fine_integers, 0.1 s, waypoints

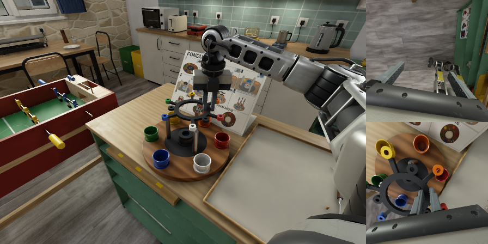R 467 -395 198, 0 0 -100, -57 -82 0, 15. L 330 330 286, 0 0 -100, 0 -100 0, 110. Base. Head -34 37. Camera 112 -49 506, 66 -45 -61, -56 -83 0
46655,-39535,19784,29954,-9421,-56,1457,33031,32970,28597,-31415,-30,-10,11000,0,0,0,-5990,6507

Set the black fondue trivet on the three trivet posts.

48610,-38442,17044,29399,-11215,107,0,32917,33017,28664,-31421,-31,-10,11000,-1,-2,1,-5959,6525
